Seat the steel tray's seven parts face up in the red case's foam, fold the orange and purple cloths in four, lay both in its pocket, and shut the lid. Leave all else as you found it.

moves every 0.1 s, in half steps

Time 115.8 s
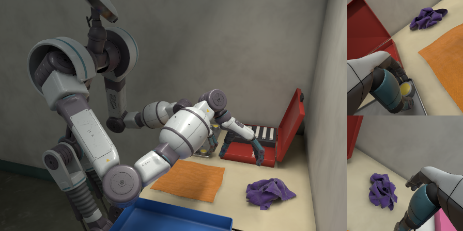C522 R564646505500600500594500467119t521486652i530630654m506630655e459637442 L538691597504600499406504533045t521475653i530409654m506409654e416674658

Lt500497500i500502500m500503500
Lt500495500i500503500m500504500
Lm500504500
Lt500496500i500503500m500504500
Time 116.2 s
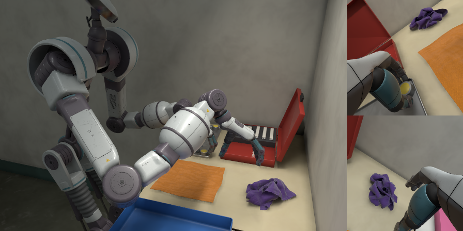C522 R564646505500600500594500467119t521486652i530630654m506630655e459637442 L538691597504600499406504533039t521471653i530411654m506413654e416674658

Lt500496500i500503500m500504500
Lt500501500i500503500m500501500
Lt500495499
Lt501488497i500506499m500503499
Lt502481495i500509498m500505498
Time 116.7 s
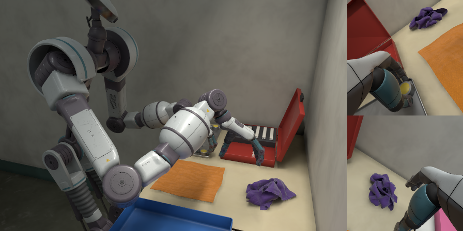C522 R564646505500600500594500467119t521486652i530630654m506630655e459637442 L538691597504600499406504533035t521469653i530413654m506414654e416674658

Lt501488498i500506499m500503499
Li500508499m500505499
Lt501489498
hold
